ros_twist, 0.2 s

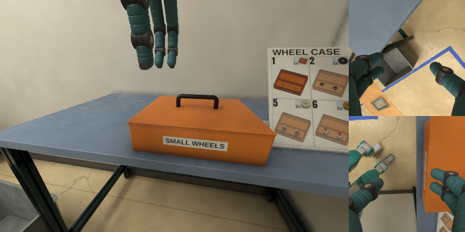R 376 -126 228, 0 0 -100, 76 -65 0, 71, tips 0 -45 146, 12 43 147, -12 43 147. L 475 112 210, 39 1 -92, -92 -1 -39, 69, tips 0 44 145, 12 -43 147, -12 -43 146. Base. Head -30 22. Camera 187 -45 218, 80 -46 -37, -50 -87 0

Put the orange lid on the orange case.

right_twist: {linear: {x: 0.000, y: 0.000, z: 0.000}, angular: {x: 0.00, y: 0.00, z: 0.00}}
right_gripper: {position: 0.071}
right_thumb: {thumb_x: 0.000, thumb_y: 0.000, thumb_z: 0.000}
right_index: {index_x: 0.000, index_y: 0.000, index_z: 0.000}
right_middle: {middle_x: 0.000, middle_y: 0.000, middle_z: 0.000}
left_twist: {linear: {x: 0.000, y: 0.000, z: 0.000}, angular: {x: 0.00, y: 0.00, z: 0.00}}
left_gripper: {position: 0.070}
left_thumb: {thumb_x: 0.000, thumb_y: 0.000, thumb_z: 0.000}
left_index: {index_x: 0.000, index_y: 0.000, index_z: 0.000}
left_middle: {middle_x: 0.000, middle_y: 0.000, middle_z: 0.000}
cmd_vel: {linear: {x: -0.048, y: 0.076}, angular: {z: 0.00}}
head: {pan: 0.00, tilt: 0.00}
